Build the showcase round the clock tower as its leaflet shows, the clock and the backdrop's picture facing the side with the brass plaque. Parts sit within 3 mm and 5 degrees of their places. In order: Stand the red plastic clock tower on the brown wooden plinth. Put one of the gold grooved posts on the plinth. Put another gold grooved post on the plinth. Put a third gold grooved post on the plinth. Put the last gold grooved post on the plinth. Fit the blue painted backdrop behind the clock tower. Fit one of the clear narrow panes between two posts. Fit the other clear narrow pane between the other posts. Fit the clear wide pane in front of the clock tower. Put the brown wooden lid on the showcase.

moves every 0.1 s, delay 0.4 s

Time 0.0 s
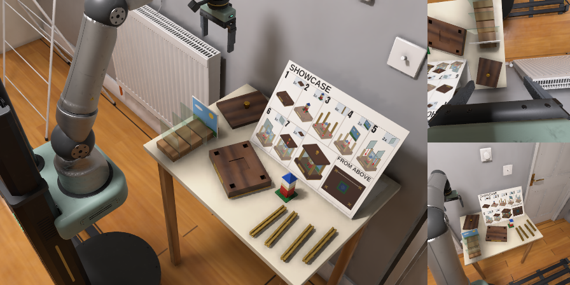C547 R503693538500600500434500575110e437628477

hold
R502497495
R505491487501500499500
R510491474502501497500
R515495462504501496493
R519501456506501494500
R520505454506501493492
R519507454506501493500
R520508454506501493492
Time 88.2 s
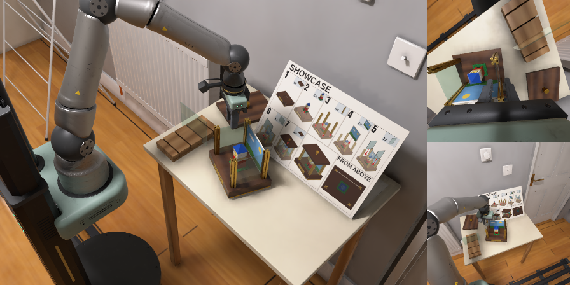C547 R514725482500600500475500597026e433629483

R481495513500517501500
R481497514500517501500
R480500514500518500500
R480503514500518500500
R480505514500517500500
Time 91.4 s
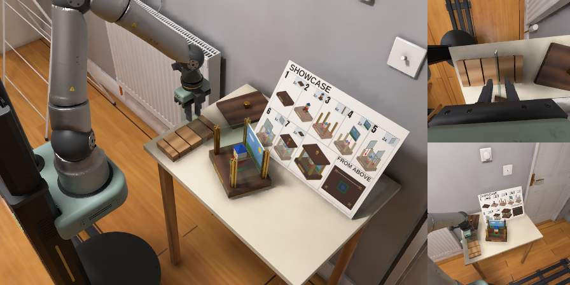C547 R484741504500600499575500566026e415626489

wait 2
R500489500
R500476499
R498465494500502500500
R497460488500505500500
R496462480500506500500
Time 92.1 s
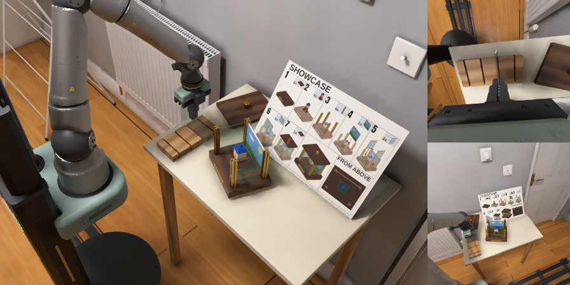C547 R484741504500600499575501566002e415627489

R497466475500507501500
R500468470500507501500
R503468465500508500500
R507469461500508499500
R512471460499508500500
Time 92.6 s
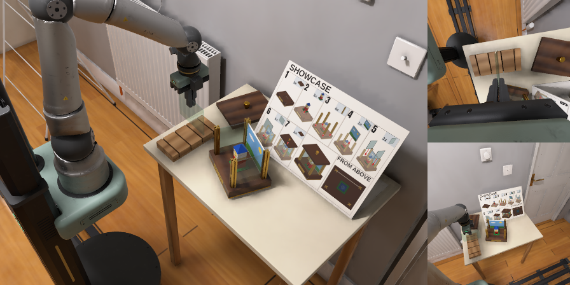C547 R482722498500600500580500560002e410620468

R520475462499508500500
R527479464499508500500e500500498
R531484469500508500500e506498511
R534490475500507500500e512498517
R534495480499506499500e520501508
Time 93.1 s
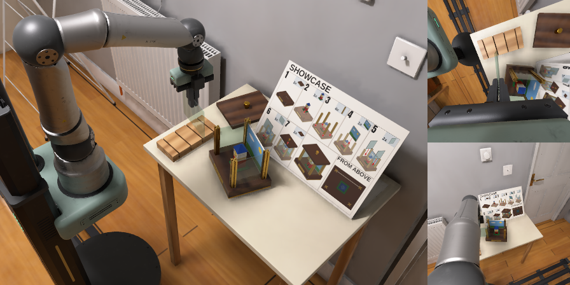C547 R486705478500600500588500547002e413622432

R531503485500505499500e526506493
R524510491500504500500
R513511497
R504508500
R500504500500500499500
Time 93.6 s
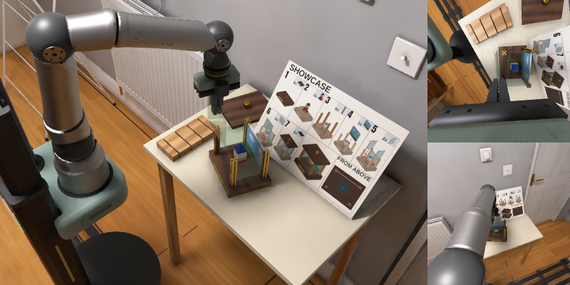C547 R504699462500600500594500535002e418622435

hold
hold
hold
hold
R500504500
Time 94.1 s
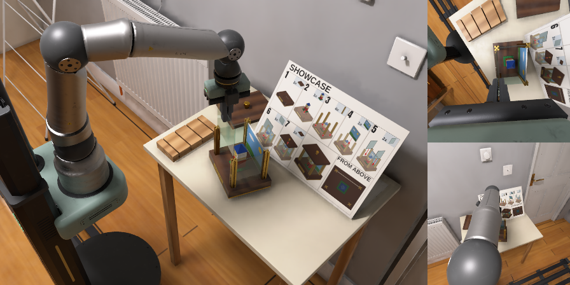C547 R509703461501600500594500533002e426624430

R501509501
R501510501
R500508500
hold
R500501500
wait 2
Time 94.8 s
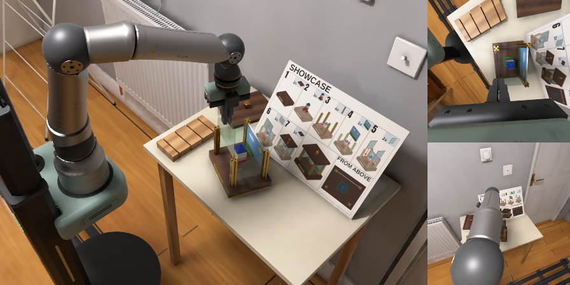C547 R509706461501600500594500533002e427625429

R500511500
R500523500
R500530500
R500532500
R500533500
R500533500
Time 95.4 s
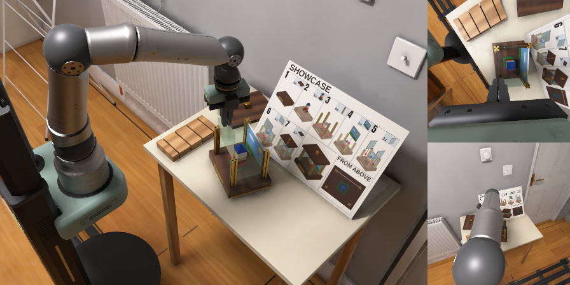C547 R509709461501600500594499533002e428625429

R500530500
R500524500
R499517500
R500510500
R500505501
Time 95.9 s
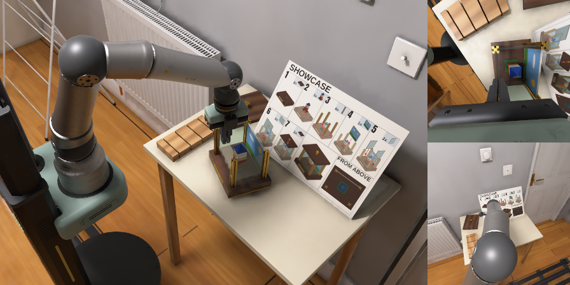C547 R509727461500600500594500533002e436629424

hold
hold
R500501500500500500524
hold
hold
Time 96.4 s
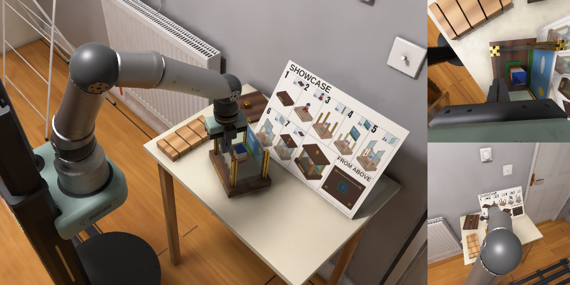C547 R509735461501600500594500533002e440631423

hold
hold
hold
R500487500
R499475502
R495470515499500499500
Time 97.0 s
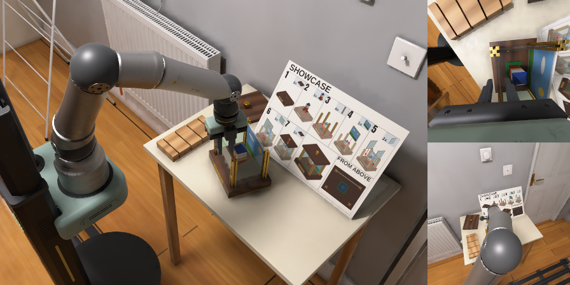C547 R509735461501600500594500533026e440632423

R493471529497499499503
R493479540496499499500
R494490546495499499505
R498498549495498499500
R501502549496498498504
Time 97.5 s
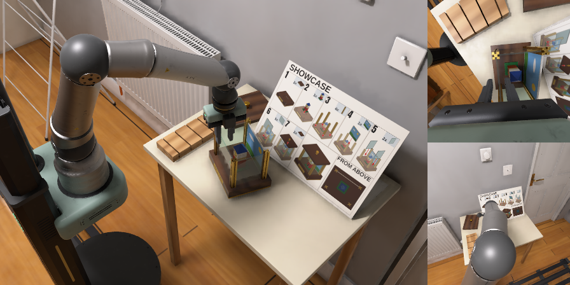C547 R508725465502600498594499533027e435628426

R504506548496499498500
R507508548495499498505
R511511548496499498500
R513513546496499498504
R517516544496498498500
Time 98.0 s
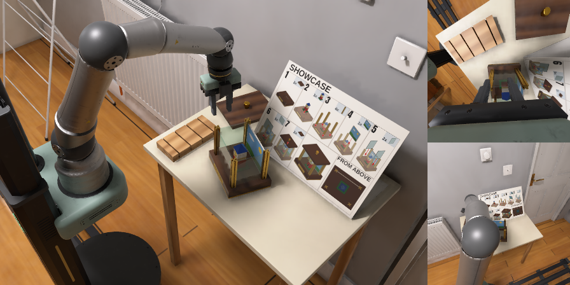C547 R506721491504599490593500536038e442628438

R519517543496498498500
R521519540496498498500e536535532
R523522538496499497500e537541530
R526526534497499498500e534545528
R525527531497499498500e527543528
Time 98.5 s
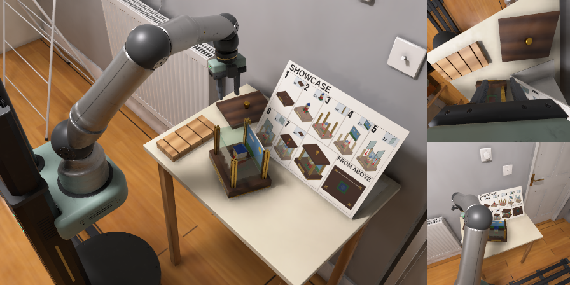C547 R514729517507598481592500538047e463640453

R520527523e521539520
R514524515e515530512
R508518506
R503511503
R501505501
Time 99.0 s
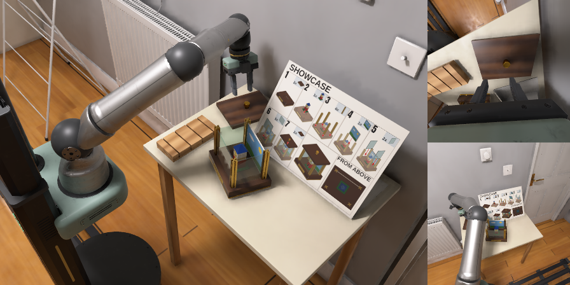C547 R527742536511596474592500540047e481662470

hold
R500500499
hold
hold
hold
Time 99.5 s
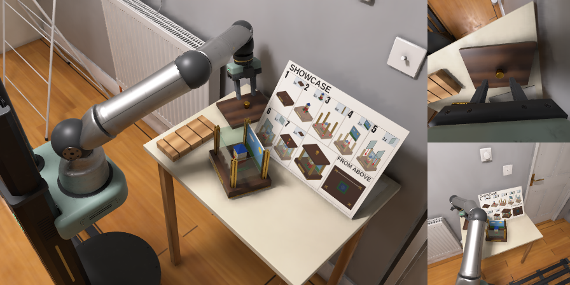C547 R530749539511596474592500540047e486671474

R502509499
R504519498
R504523497
R502520498
R501514498
R501509499
